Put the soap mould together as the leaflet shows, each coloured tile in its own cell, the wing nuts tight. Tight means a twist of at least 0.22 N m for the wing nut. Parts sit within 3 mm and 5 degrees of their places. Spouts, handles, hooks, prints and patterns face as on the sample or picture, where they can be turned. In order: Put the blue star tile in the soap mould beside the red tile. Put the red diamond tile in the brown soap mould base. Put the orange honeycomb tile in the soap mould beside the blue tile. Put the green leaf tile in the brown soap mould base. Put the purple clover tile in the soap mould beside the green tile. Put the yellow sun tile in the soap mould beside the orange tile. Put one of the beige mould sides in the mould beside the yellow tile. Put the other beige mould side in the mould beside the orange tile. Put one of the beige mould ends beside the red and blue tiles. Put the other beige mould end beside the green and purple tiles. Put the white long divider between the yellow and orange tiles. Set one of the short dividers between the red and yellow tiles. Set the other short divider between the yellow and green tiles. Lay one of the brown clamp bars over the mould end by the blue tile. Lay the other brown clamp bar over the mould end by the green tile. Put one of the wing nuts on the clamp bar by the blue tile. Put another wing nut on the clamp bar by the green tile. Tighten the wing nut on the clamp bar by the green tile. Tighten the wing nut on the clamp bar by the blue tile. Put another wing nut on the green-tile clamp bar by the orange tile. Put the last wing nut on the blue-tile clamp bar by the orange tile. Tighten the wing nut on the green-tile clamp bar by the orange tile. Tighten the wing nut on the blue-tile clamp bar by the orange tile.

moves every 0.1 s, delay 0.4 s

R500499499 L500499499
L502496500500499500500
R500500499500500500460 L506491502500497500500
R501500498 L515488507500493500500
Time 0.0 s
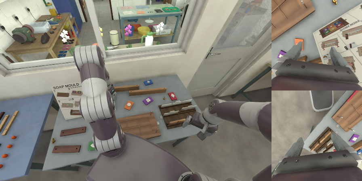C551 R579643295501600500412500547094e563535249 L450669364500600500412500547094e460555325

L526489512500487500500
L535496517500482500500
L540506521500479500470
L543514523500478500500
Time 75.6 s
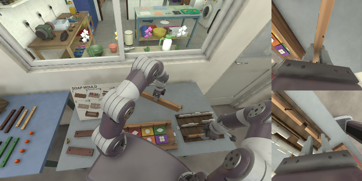C552 R617687299501600500453501412029e596567275 L541670362500600500546500589023e510564321

B485439557
B484435561
B484432563
B484431565
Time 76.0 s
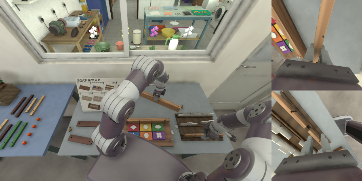C551 R617687300501600500453501412029e597567275 L540670363500600500546500589023e510564321

B483431565
B484434562
B485437559
B486443554
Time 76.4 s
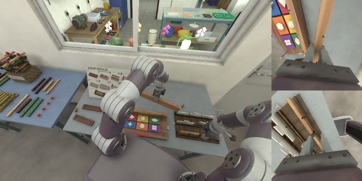C551 R617687300501600500453501412029e597567276 L540670363500600500546500589023e510565321

B487450547
B489459539
B491467531
B493478521
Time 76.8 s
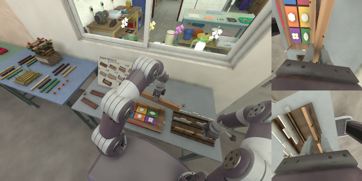C551 R617687300501600501453501412029e596567277 L540670363500600500546500589023e510565322

B496488512
hold
hold
hold
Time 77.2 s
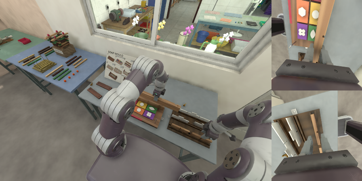C551 R616687301500600501453501412029e594567277 L540670364500600500546500589023e508565324

hold
hold
hold
hold
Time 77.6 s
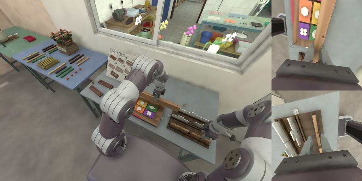C551 R616687300501600500453501412029e595567276 L540670363500600500546500589023e509565323

hold
R500501498 L492498497
R502504496 L484497494
R502505495 L472496489
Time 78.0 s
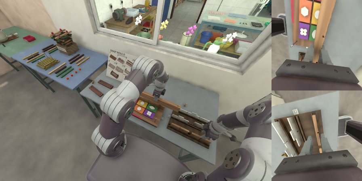C551 R616687300500600501453501412029e594567276 L540670363500600500546500589023e509565324

R502505495500499500500 L463495486
L456495484500501500500
L452496483500501500500
L452499483
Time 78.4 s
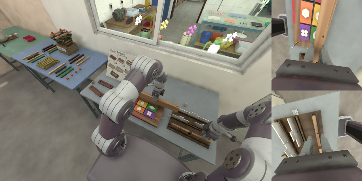C551 R617688299500600500453501412029e596568276 L536670361500600500546500589023e505562322

L454502483
L461508485
L468513488
L481513493
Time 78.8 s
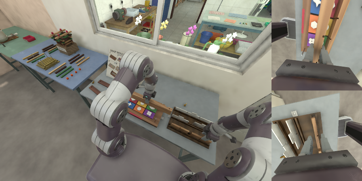C551 R618689298500600500454500411029e597569276 L516669354501600500547499588023e495555318

L491509496
L497504498
hold
hold
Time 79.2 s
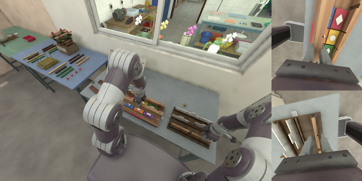C551 R618689298500600500454500411029e597569276 L504673350501600500547499588023e490555319

L499498499
hold
hold
hold
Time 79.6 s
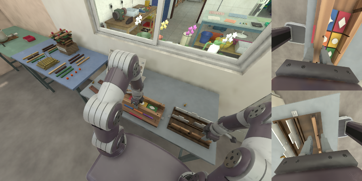C551 R618689298500600500454500411029e597569276 L503675349500600500547500588023e490556319

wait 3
L500500499501501499500
L500501499
L499503499
L499505498
L500505498
L500504499
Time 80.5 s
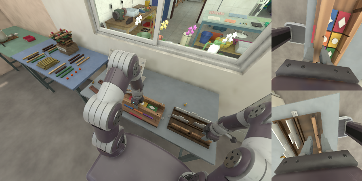C551 R618689298500600500454500411029e597569276 L503675349501600501548499588023e490556319

L500503499
hold
hold
L499499500
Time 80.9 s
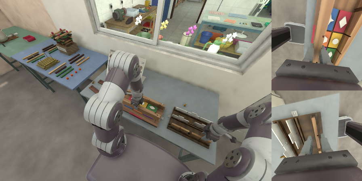C551 R618689298500600500454500411029e597569276 L503678349501600501548499588023e491558320

hold
hold
hold
L500501499
L500505499
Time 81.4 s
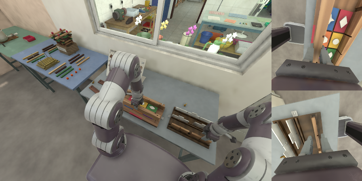C551 R618689298500600500454500411029e597569276 L503679349501600501548499588023e491558321

L499511499
L499515499
L499518499
L500519499
L500520499
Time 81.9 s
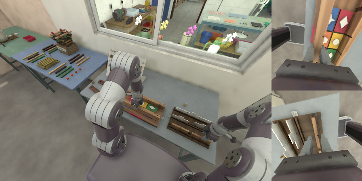C551 R618689298500600500454500411029e597569276 L503680349501600501548499588023e491560323

L500519500
L499515499
L499512499
L499508499
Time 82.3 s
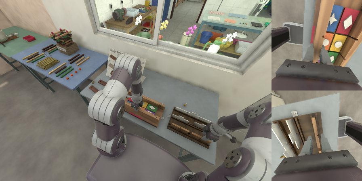C551 R618689298500600500454500411029e597569276 L503690349501600501548499588023e493567327

L500504499
hold
hold
hold
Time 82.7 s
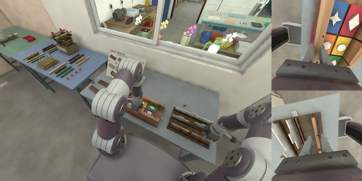C551 R618689298500600500454500411029e597569276 L503696349501600501548499588023e494572330

hold
hold
L499500500
hold
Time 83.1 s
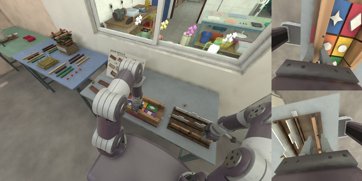C551 R618689298500600500454500411029e597569276 L503696349501600501548499588023e494572330

hold
L499501500500500500516
hold
hold
hold
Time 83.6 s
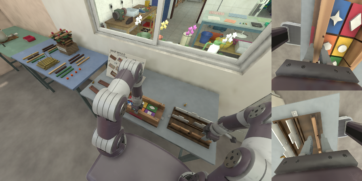C551 R618689298500600500454500411029e597569276 L503696349501600501548499588023e494572331

L500498498
R500500499 L500494498
R500501499500501500500 L500488499
R500503500 L505478498
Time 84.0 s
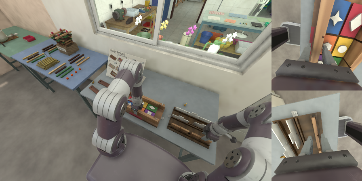C551 R618689298500600500454500411029e597569276 L503697349501600500548499588039e494572331

R500504500 L512470495
R500504499 L523469489
R500502499 L534475484
R500501499 L543483481
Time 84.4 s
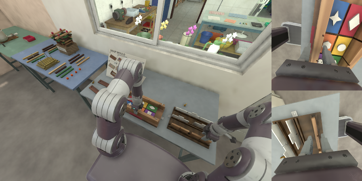C551 R618690298500600500453500412029e597569276 L504692349501600501548499588039e494568328

L547492479500500500490
L550497478
L550500478
L550501478
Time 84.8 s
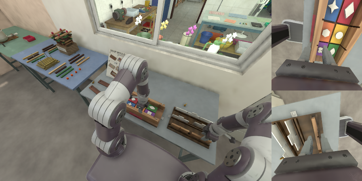C551 R618692299500600500453500412029e598571277 L517682344501600501548499588039e500561319

L551502478
L551502478
L551502478
L550503478
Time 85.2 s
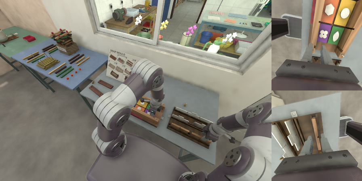C551 R618692299500600500453500412029e597571277 L537681335500600501548499588029e512562312

L550504478
L550506478
L548509479
L541514482
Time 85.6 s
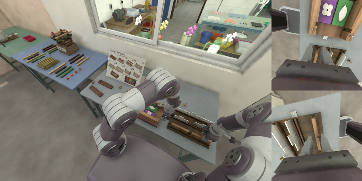C551 R618692299500600500453500412029e597571277 L558682327500600501548499588029e524567306

L533517485
L521516490
L510512495
L502506498
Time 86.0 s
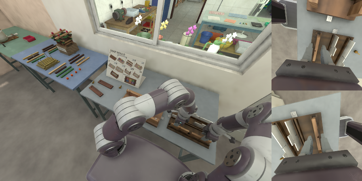C551 R618692299500600500453500412029e597571277 L578686319500600501548499588029e534577301

hold
hold
hold
hold
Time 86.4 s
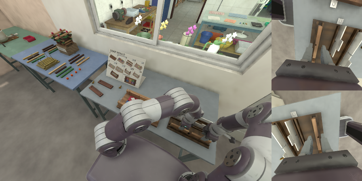C551 R618692299500600500453500412029e597570277 L584691316501600501548499588029e538583300

hold
hold
L498498500
hold
L499499500
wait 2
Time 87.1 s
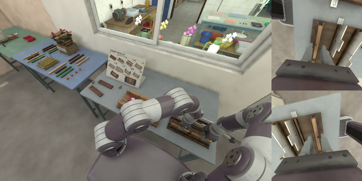C551 R618692299500600500453500412029e597571277 L584691316501600501548499588029e538583300

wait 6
R498502500 L498502500
R497505501 L498506500
R496510501 L498510500
R496513501 L498513500499500501500
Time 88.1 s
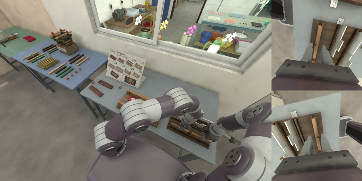C551 R618692299500600500453500412029e597571277 L584691316501600501548499588029e538583300

R497514500 L498514500
R499512500 L499513499500500500500
R499509500 L499509499
R499505500 L498506499
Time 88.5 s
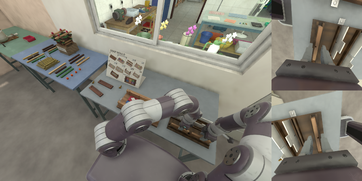C551 R617696299500600500453500412029e598574279 L584695316501600500548499588029e540586301

hold
hold
R499499500500501500470 L499499500500500500470
hold
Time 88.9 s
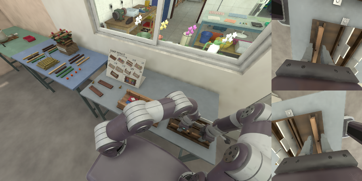C551 R617700299500600500453500412029e599577280 L584700316500600500548500588029e540589301

hold
L499499499
hold
hold
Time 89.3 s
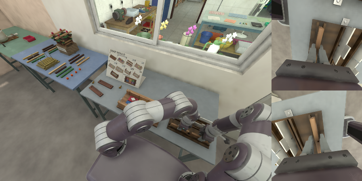C551 R617701299500600500452500412011e599578281 L584700316500600500548500588011e541590301

R498493500 L498493500
R497486500 L497485501
R494473502501502499500 L493471503500498499500
R489463505501506499500 L486462507500495500500
R481458511500511500500 L476459514500490500500
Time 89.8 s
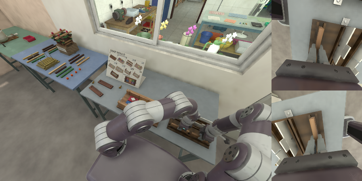C551 R617700299500600500452500412011e599577280 L583699316500600500548500588011e540589301

R473461516499516501500 L466464521500486501500
R466467522499520501500 L459474526500483501500
R461474526500523501500 L454482528500481501500
R457480528500525501500 L452489529500479501500
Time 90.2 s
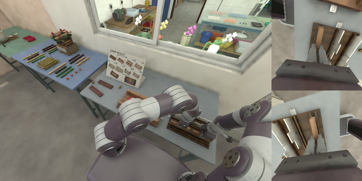C551 R613687302501600501445502416011e592566278 L578686320501600500541499591011e534577302

R456484528500526501500 L452493529500479501500
R455487529500527501500 L452495530500480501500
R454488530501528501500 L452496530500480501500
R454489529500528501500 L452497530500480501500
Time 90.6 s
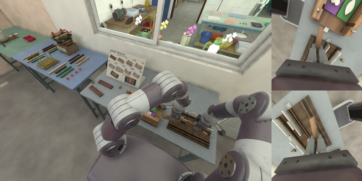C551 R598675312501600501422501437011e580558279 L561678330501600500516500599011e523566308

R454489529500528501500 L452497530501479501500
R455490530500527501500 L452496529501479501500
R455491530501527501500 L452496529501480501500
R455493530501527500500 L452497530500480501500
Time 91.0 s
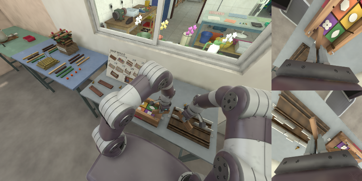C551 R580670324501600500404501472011e569557283 L542676343501600499488501599011e512562315

R455498529500527500500 L453497530500480501500
R457507528500526501500 L453497530501479501500
R462517525501524501500 L453497529501480501500
R471527519501518501500 L452497529501480501500
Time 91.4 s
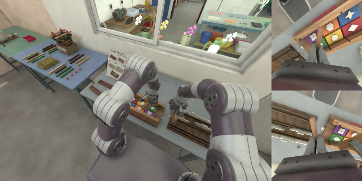C551 R562667336501600501401501510011e559559287 L523675355501600500460501592011e501560321

R481531512501512501500 L453497529500480501500
R490525506501507501500 L454499529500479501500
R496516502 L455503528501480501500
R500508499 L459508525501482501500
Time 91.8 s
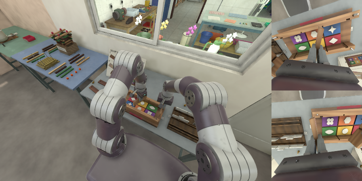C551 R547673347501600500409501542011e551568295 L504674367501600500435501576011e490561327

L466513520501485501500
L478513513501490501500
L489511506
L496505502
